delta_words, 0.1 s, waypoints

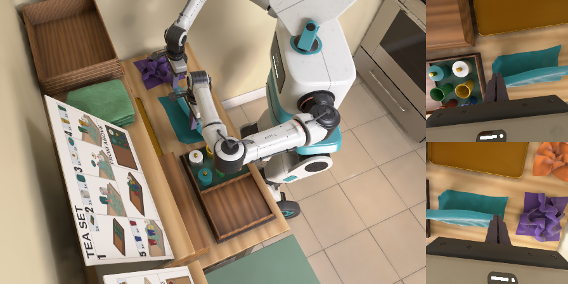R -134 1124 911, -10 99 -4, -41 0 91, 2. L -51 1123 710, -9 99 -4, -41 0 91, 2. Base. Camera 1230, 2 87 49, 100 -3 0

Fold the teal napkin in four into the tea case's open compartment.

R left 6 down 6 near 2 tipleft 2 open 1 L left 6 down 6 near 3 tipaway 0 open 1 B500500500
